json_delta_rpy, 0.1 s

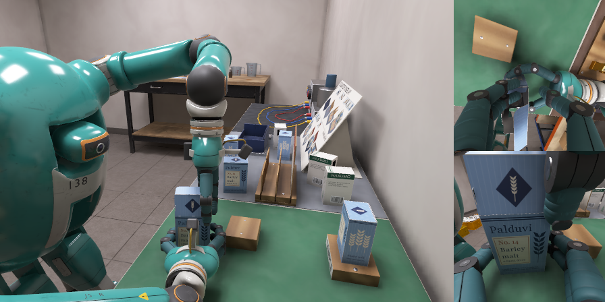R 443 -75 41, -17 97 -18, 98 18 1, 64, tips 0 -55 147, 12 26 150, -12 26 150. L 464 -92 107, 4 -16 -99, 22 -96 17, 29, tips 0 24 146, 12 -23 146, -12 -21 146. Base. Camera 599 -563 411, -19 92 -35, 98 21 1

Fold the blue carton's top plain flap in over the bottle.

{"right": {"grip": 0.39}, "left": {"position": {"x": -1.7, "y": 0.2, "z": 9.5}, "grip": 0.24}}
